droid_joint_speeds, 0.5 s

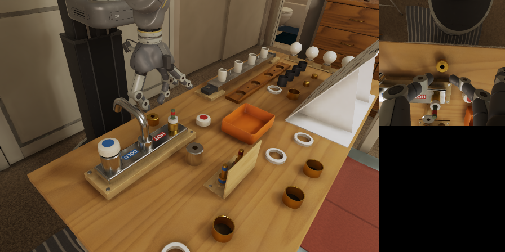R joints 77 63 70 125 -95 69 -71, 464 -137 84, 0 1 -100, -4 100 1, 34, tips 0 -31 175, 30 121 161, 0 26 177, -30 125 157. Torso joints 800. Base. Camera 956 -540 468, -53 61 -60, 73 68 4

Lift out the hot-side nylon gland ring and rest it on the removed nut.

[-0.21, -0.02, 0.08, -0.47, 0.24, 0.24, -0.37, 0.75, 0.000, -0.006, 0.002, 0.000, 0.002, -0.002, 0.000, 0.012, 0.003, 0.000, 0.004, -0.003, 0.003, 0.000, 0.000, 0.000]
